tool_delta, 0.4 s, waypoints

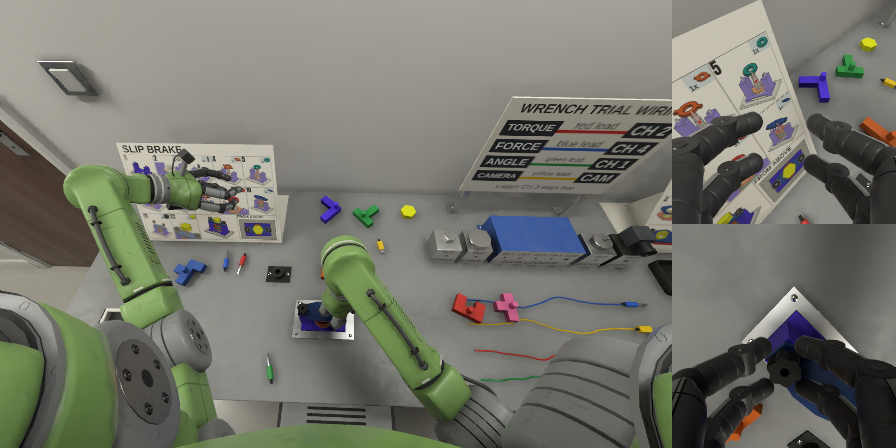R 17 660 189, 0 100 0, -72 0 -69, 17, tips 18 -16 147, 18 16 147, -18 16 147, -18 -16 147. L -264 526 443, 56 64 53, 68 0 -73, 33, tips 19 24 146, 18 -24 147, -18 -24 147, -18 24 147. Base. Head 2 57. Camera 763, 0 84 55, 100 0 0

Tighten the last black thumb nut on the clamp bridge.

R500500499500500400501t500500500i500500500m500500500r500499500 L500500500500500500501t500501500i500500500m500500500r500499500 B500500500
